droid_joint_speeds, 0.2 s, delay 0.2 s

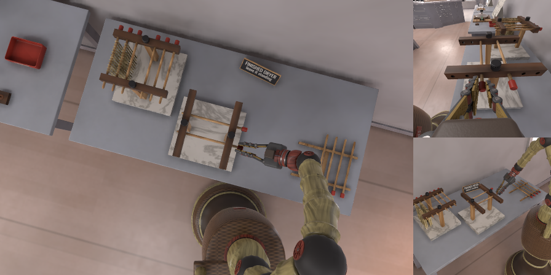R joints 27 9 27 115 -119 -62 32, 488 10 245, 22 76 -62, 96 -27 2, 17. Torso joints 230. Base. Camera 447 162 1412, 7 0 -100, -1 -100 0

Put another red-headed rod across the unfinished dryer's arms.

[0.00, 0.00, 0.00, 0.00, 0.00, 0.00, 0.00, 0.79, 0.000, 0.000, 0.000, 0.00]
